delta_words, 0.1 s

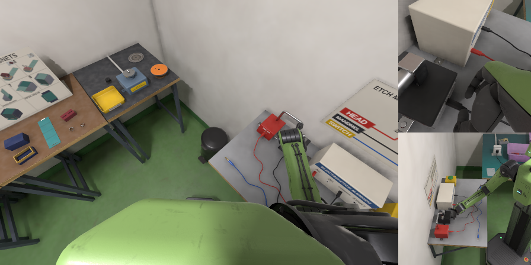R 435 716 269, 5 93 37, 65 25 -71, 13, tips 17 27 106, 18 65 108, 7 44 65, -10 41 58. Base. Camera 763, 0 87 48, 100 0 0

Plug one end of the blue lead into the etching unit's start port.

R left 14 up 15 near 13 ccw 2 open 5t500498501i499505500m500500506r500500506 B500500500
